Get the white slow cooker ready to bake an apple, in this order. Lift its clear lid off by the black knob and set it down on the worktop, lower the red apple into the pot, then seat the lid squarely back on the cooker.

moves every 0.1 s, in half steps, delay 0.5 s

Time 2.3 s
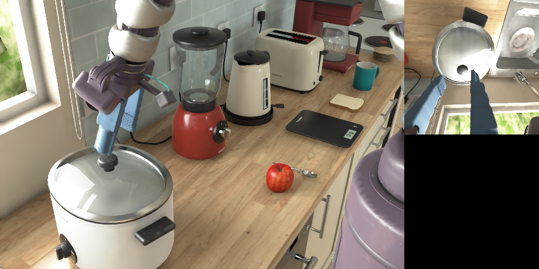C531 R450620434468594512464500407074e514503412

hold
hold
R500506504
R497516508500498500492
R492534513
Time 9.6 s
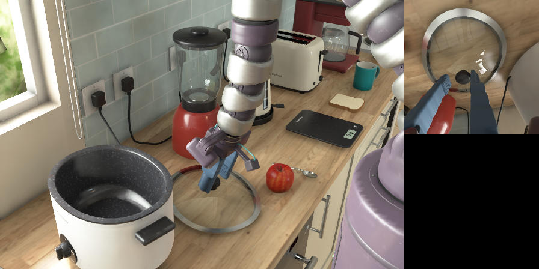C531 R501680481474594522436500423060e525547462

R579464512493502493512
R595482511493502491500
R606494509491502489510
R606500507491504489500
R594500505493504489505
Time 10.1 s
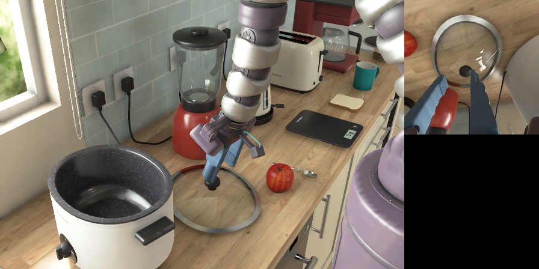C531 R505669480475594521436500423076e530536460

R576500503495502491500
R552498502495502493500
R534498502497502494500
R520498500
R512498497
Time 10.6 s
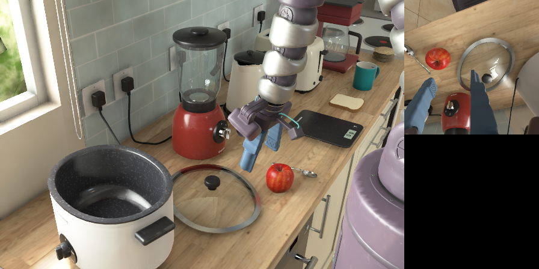C531 R530665483482597515434499425097e551530468

R506498497500500498503
hold
R502496498
hold
hold
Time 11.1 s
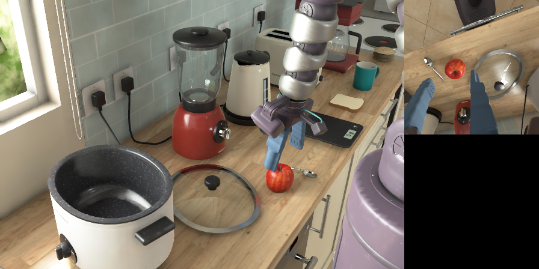C531 R543666485486598512433500426102e559530472

hold
hold
hold
hold
R500496496
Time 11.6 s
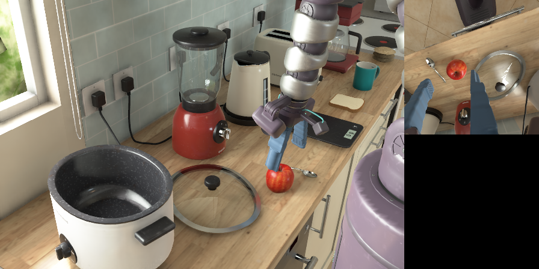C531 R544666485487598512433500426105e559529471

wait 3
R502506500500500500497
R503520504
R507542511500500500497
R508558513500500500491
R508560513
R505548513502500500497
R503532508
R502516504
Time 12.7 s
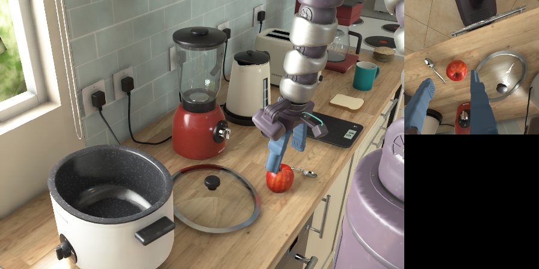C531 R544669486487599511433500426099e559532473

R502510500
R500506498
hold
hold
hold
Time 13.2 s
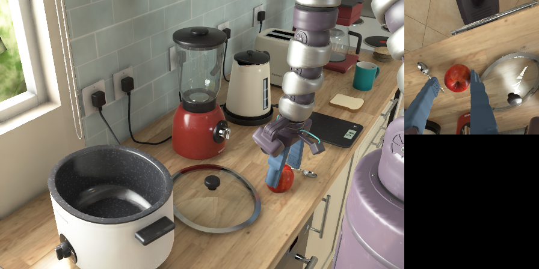C531 R546683490487599511433499426090e558546481

R502496498500502500477
hold
hold
R500498496
hold
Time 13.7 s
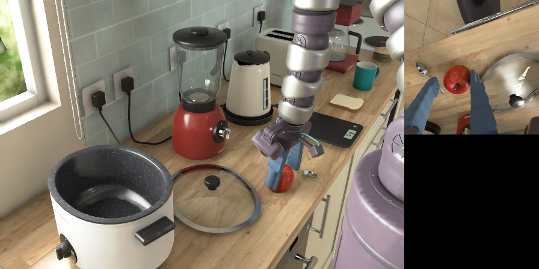C531 R546684490487599511433500426090e557548482

hold
R500494496
R500486496
R500472498
R500458498
R500446500
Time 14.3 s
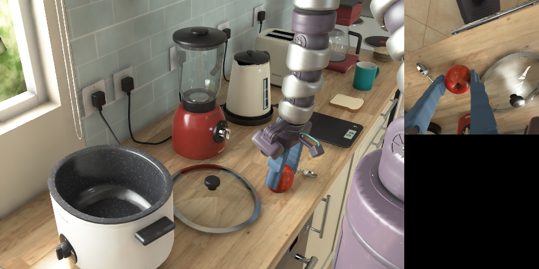C531 R546684490487599511432500426070e557548482

R498442502
R498454500
R500468500
R500482500
R500492498
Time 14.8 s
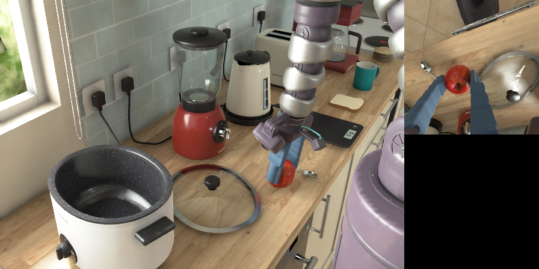C531 R546678489487599511432500426070e559543480

hold
hold
R493490493502498500500
R481480488
R464466480502496500500
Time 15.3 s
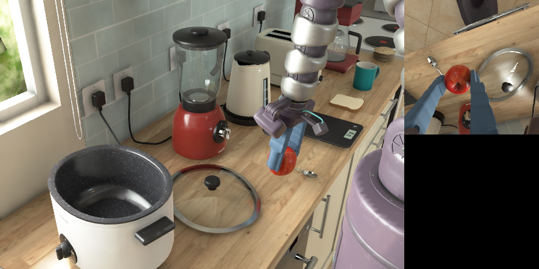C531 R546669490487599511432500426070e562533476

R449454472502494502500
R436444464502492504500
R431440457502492504500
R429438455502492504500
R427436455500490504500
R425440455500490504500
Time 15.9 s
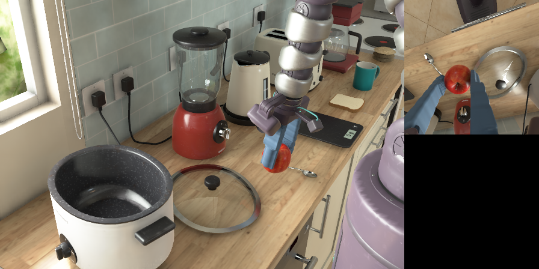C531 R540664487487598512434501425070e558530472

R423442454502490504500
R421448454502490504500
R417454454500490504500
R415460454499490506500
R413464453501490506500
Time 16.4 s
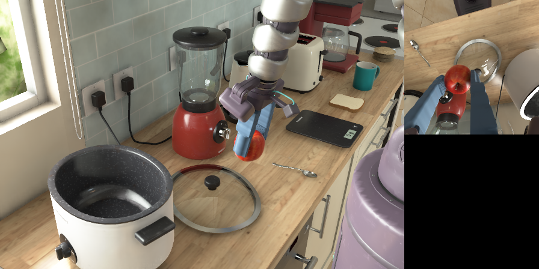C531 R520648476483598514440501420070e547516456

R411470449501490506500e450490450
R409476449501490506500e447496451
R409484451503490506500e451504458
R411490451501490506500e450510462
R411494451501490506500e450512466
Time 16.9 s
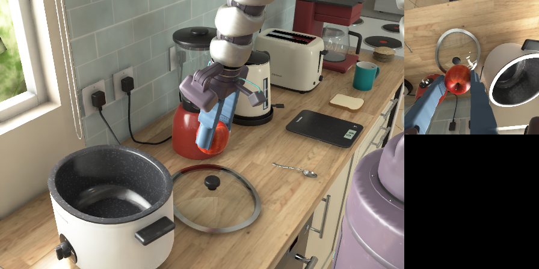C531 R497636464479597514447501415070e537507441

R409494453501488506500e450514466
R411496451501488506500e448518466
R417498454501490506500e453518468
R432496462501492506500e463516475
R449496472501494506500e474512485
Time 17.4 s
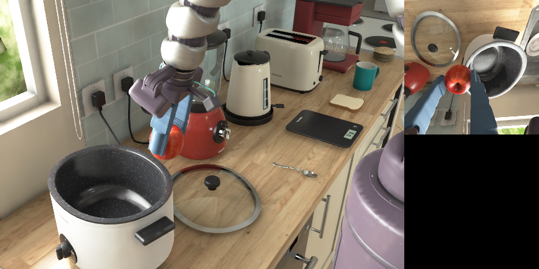C531 R472632450475596513455500411070e522507426

R466494484e483508492
R481496490500498504500
R493498495500498502500
R496496498
hold
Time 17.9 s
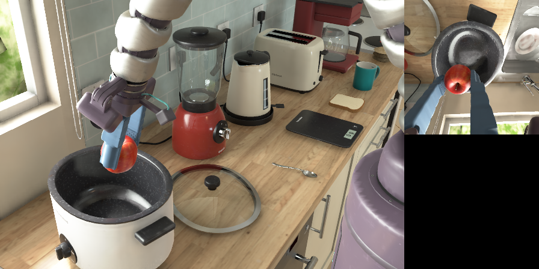C531 R449632437470595512463501407070e509511416

hold
hold
hold
R504496500
R506496503
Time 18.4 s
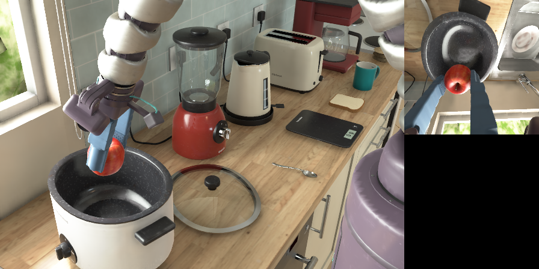C531 R444631435468594512465500407070e506512415

hold
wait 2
R504506500
R504520500500500498500
R504540500499500494500
R502560500497500490500
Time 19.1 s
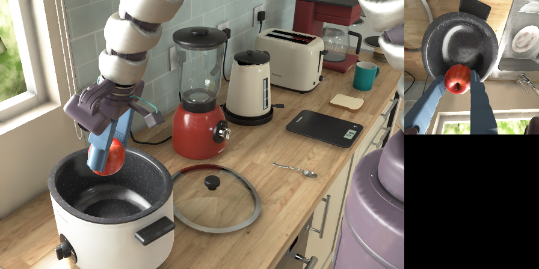C531 R445632436468594512465500407070e506512415

R502576500495500489500
R504588500495500487500
R506588501495500489500
R506586499497500490500
R504562500
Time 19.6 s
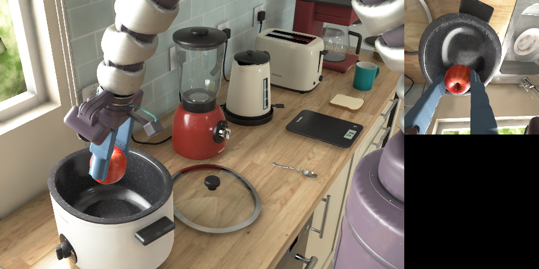C531 R445639436472595511465500406070e503516416

R504546498500500498500
R506528499
R504516500
R504508500
R504502500
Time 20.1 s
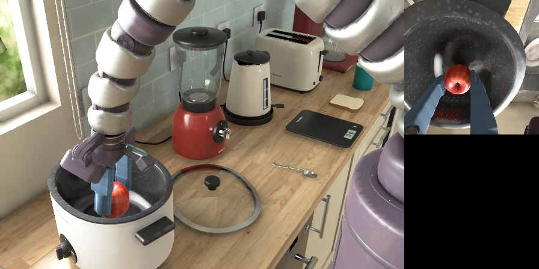C531 R445664436484598506464500407070e490535421

hold
hold
R504502500500500500516
hold
hold
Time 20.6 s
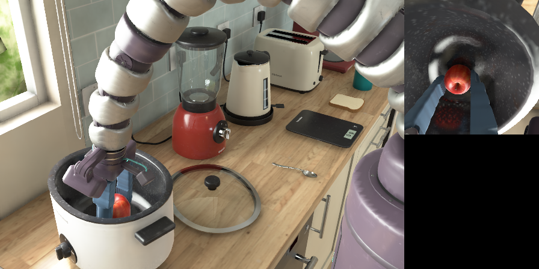C531 R445670436484598506464500407070e488542422

hold
R504490497
R505478495
R505456493500500502500
R505430495501500506500
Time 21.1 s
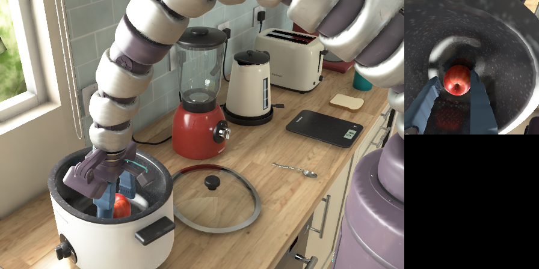C531 R445671436484598506464500407086e487543422

R506410501505500511500
R507394507506500515500
R520396517506502515497
R539404529505506513500
R561428544503510508497
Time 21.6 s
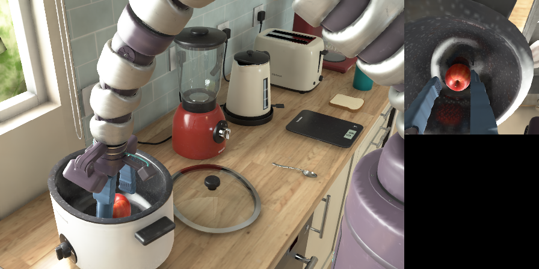C531 R446665435482598507464500407086e489538421

R576456557502514504500
R591484563500516500497
R593496566502516500500
R593510564502516498500
R591522561500516496500
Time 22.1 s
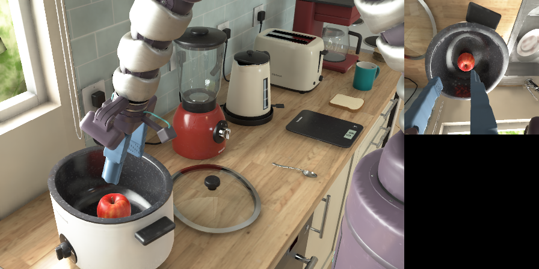C531 R452639439469594513462500408081e505517418

R588538559500516498500
R580552558502516498500
R576566551502514498497
R569572545502514498500
R560568539502512498500
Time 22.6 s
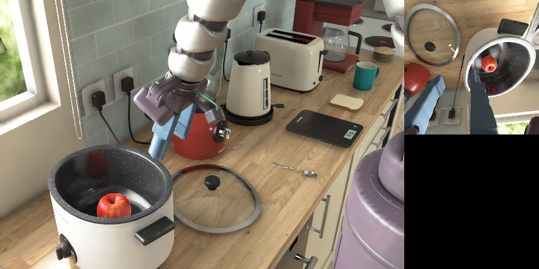C531 R473637454469594517450499413078e522510429

R549556532502510498500e504552547
R536538522502508500500e506538535
R527526513e500526518
R513512508e497516508
R508506503
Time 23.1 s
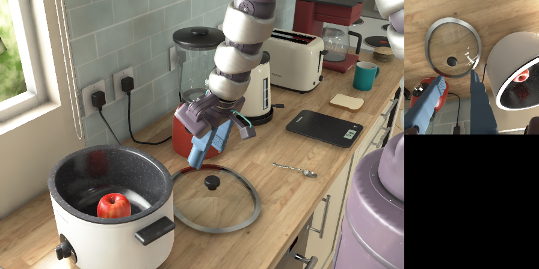C531 R496655470473594520439499421075e527521444

R506502501500502498500
hold
hold
hold
hold
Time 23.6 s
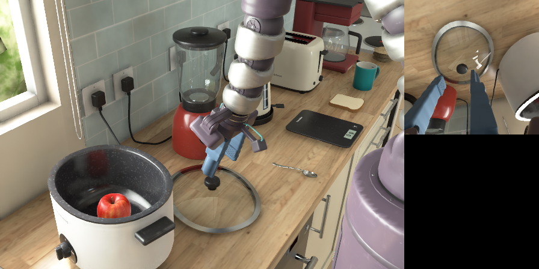C531 R503663475473594522435500424075e529531453

hold
R500498496
hold
hold
hold
R500506502
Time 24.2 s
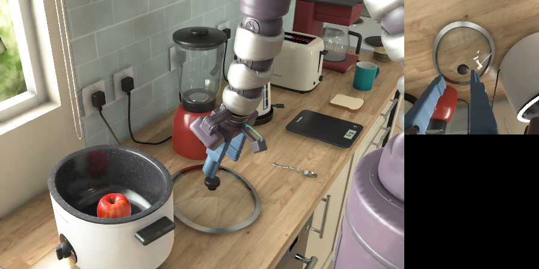C531 R503664475474594522435500424075e529531453

R499518506500500502492
R496536514
R496548518500498500487
R492548517
R494536515
R497524510
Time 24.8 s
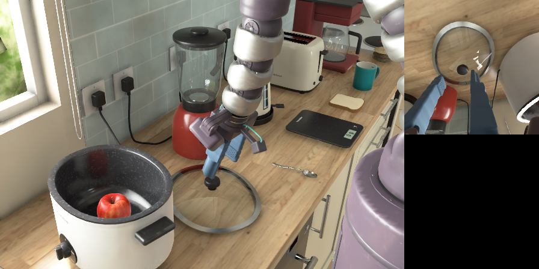C531 R503664475474594522435500424075e528532453

R499514506502500500497
R500508502
R500504500
hold
hold
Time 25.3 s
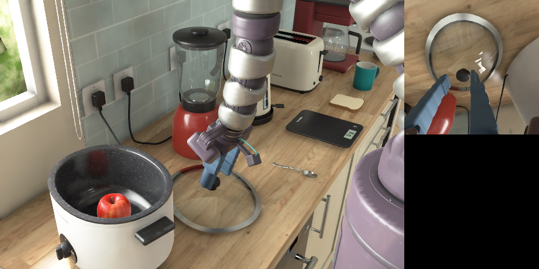C531 R501677480474594521436500423061e525544460

R500496498500500502460
R500498498500500502460
R502498498500500500460
R502498498500500500490
R502492498502500500490
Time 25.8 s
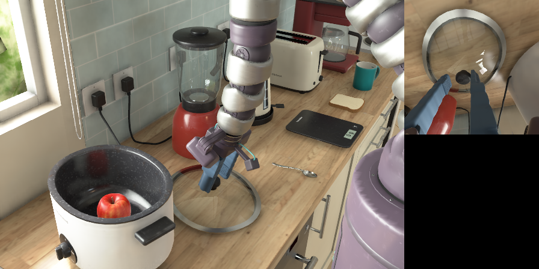C531 R501680481474594522436500423058e524547461

R502482498502500500490
R500464498
R500444498
R500440500500500500500
R502454500
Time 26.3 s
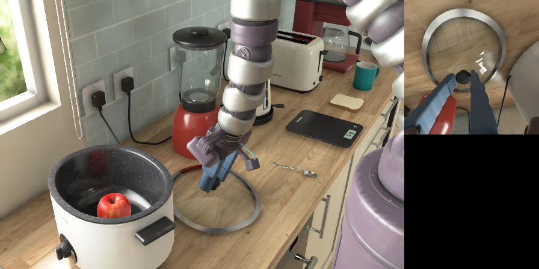C531 R501679481473594522436499423043e524547461

R502474498
R500484500
R498492500
hold
hold
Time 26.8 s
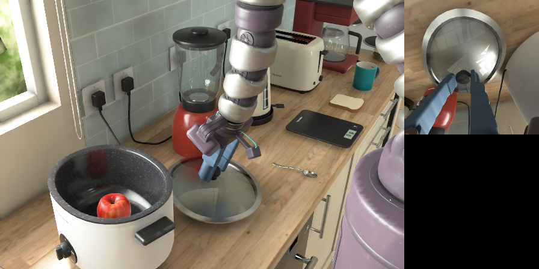C531 R501670481474594522435500424043e527537459

hold
R502482498
R502466498
R502440498
R500420498
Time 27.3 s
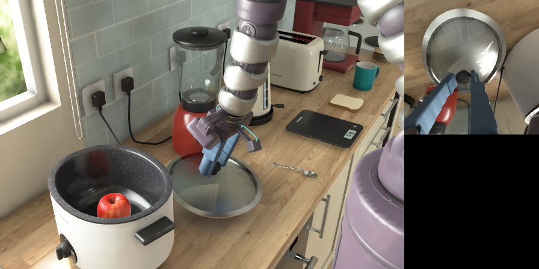C531 R501667481473594522436499424043e528535458

R500402498
R498390500
R497388496
R489396489500498498500
R467408474502492500500
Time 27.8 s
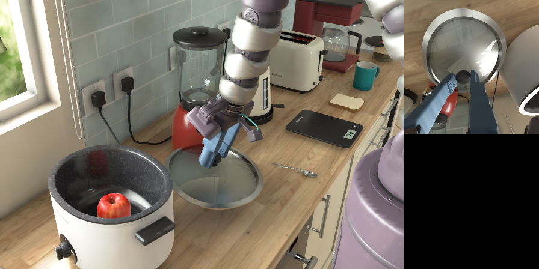C531 R501658481474594522435500424043e531529456

R443428457502488500500
R424454445502486502500e462480449
R417482436500484502500
R415496433500484502500
R414496431500484500500
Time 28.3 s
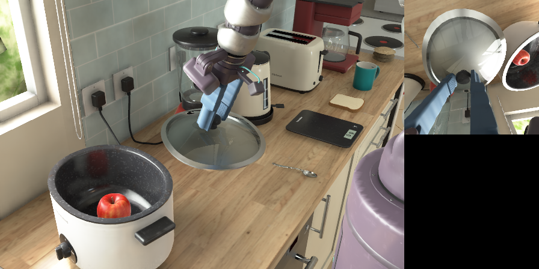C531 R499630479474594521436500423043e542506445

R412496431500484502500
R412498429500482502500
R416500431500482502500
R415498435500484504500
R425506441500486502500
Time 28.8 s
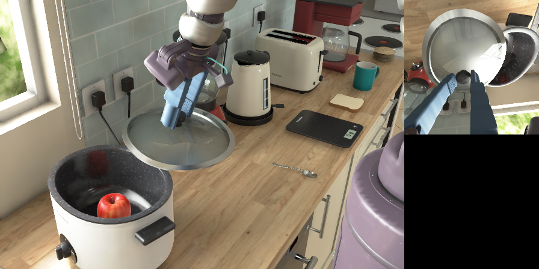C531 R478623463472594518447501415043e532501432

R436520448500486502500
R458538467
R484546484502496502500
R501538494
R504524498
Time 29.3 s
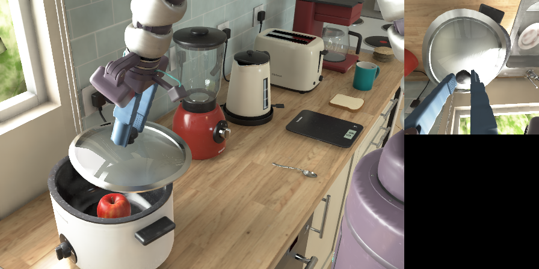C531 R454624445469594514460500408043e516505422

R506512501
R504504500
hold
hold
R504500498502500500517
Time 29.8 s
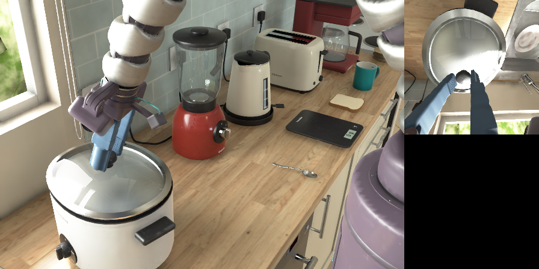C531 R445634439468594512465500406043e506513418

hold
R504498500
hold
R502494500
R504486497
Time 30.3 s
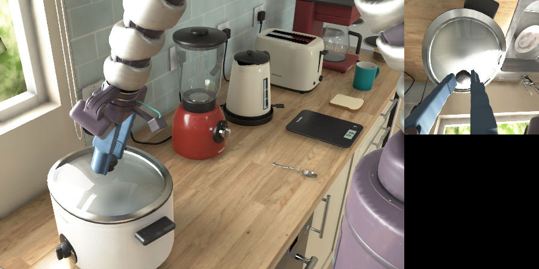C531 R445636439468594511465499406043e505515419

R509474491500500500513
R518454484
R527436479500500500532
R533420476
R535412476500500500527
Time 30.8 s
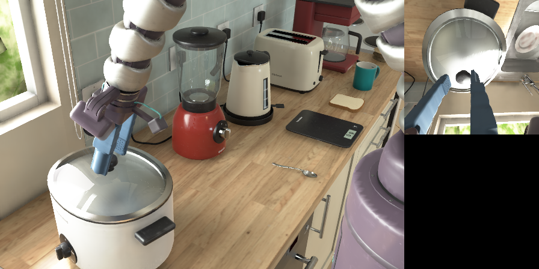C531 R445636439468594512465500406060e505515419

R533426478
R526444483498500498508
R518462488e520478486
R509474493
R507486495
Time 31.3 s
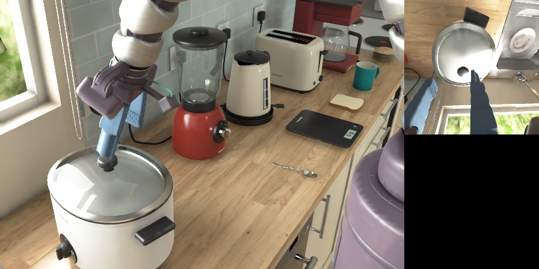C531 R452620434467593513465500406099e514504413

R506492497
R506494499
hold
hold
hold
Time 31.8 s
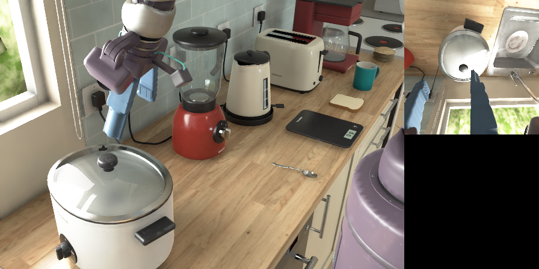C531 R456608430467594512465500406114e524495408

hold
hold
R504496502
hold
hold
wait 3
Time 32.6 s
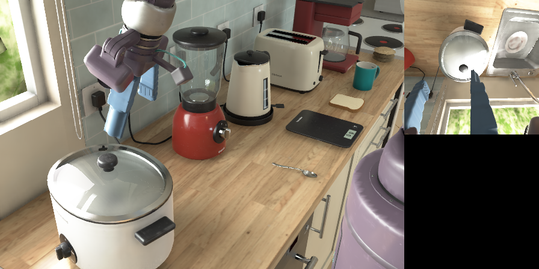C531 R457608430468594512465500406114e524494408

hold
hold
hold
hold
hold
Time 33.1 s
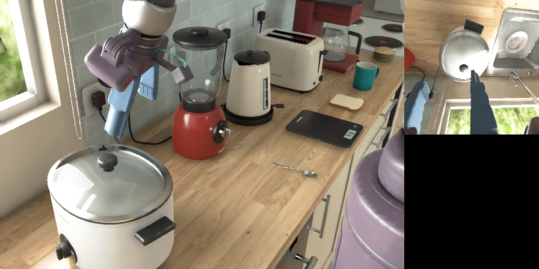C531 R457608430468594512465500406114e524494408

hold
hold
hold
hold
hold
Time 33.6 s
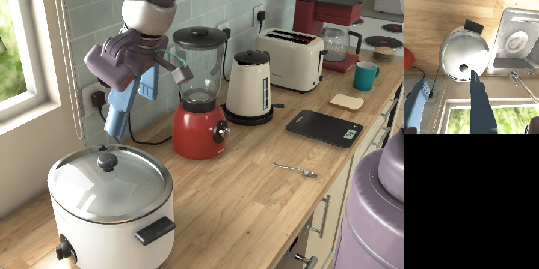C531 R457608430468594512465500406114e524494408

done
